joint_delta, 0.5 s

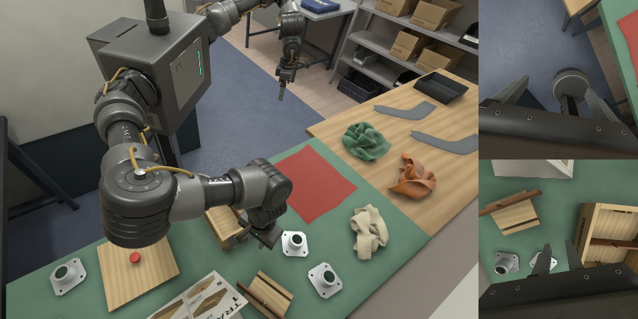R joints 111 49 -123 104 -70 9 75, 502 -386 969, 0 1 -100, -93 37 0, 28. L joints 119 47 -121 128 -71 10 -9, 425 321 1013, 0 0 -100, 9 -100 0, 110. Torso joints 761. Base. Camera 510 -648 1639, -18 62 -77, 95 31 4

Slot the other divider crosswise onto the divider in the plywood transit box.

R455497513323490531683500 B500500500
